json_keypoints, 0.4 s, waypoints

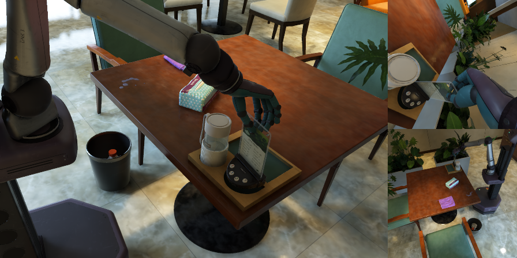R 525 -355 950, 13 -40 -91, 98 16 7, 0, tips 16 39 124, 20 53 124, 3 52 123, -12 55 121, -27 77 110. Base. Camera 86 -814 1402, 40 68 -61, 88 -46 7
{"arm": {"points": [508.9, -307.4, 1059.0, 514.9, -357.1, 949.5, 534.6, -353.9, 951.0], "thumb": [16.0, 38.7, 124.2], "index": [20.0, 53.5, 124.4], "middle": [3.4, 52.1, 123.3], "ring": [-12.4, 55.1, 121.3], "little": [-27.2, 77.2, 109.7]}, "base": [0.0, 0.0, 0.000]}

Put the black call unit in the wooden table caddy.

{"arm": {"points": [503.3, -309.7, 1052.1, 511.3, -359.0, 942.5, 530.8, -355.0, 944.0], "thumb": [16.2, 59.6, 115.6], "index": [20.4, 41.1, 119.9], "middle": [4.4, 44.7, 119.2], "ring": [-12.4, 54.9, 121.2], "little": [-27.1, 77.7, 109.0]}, "base": [0.1, -0.1, 0.000]}
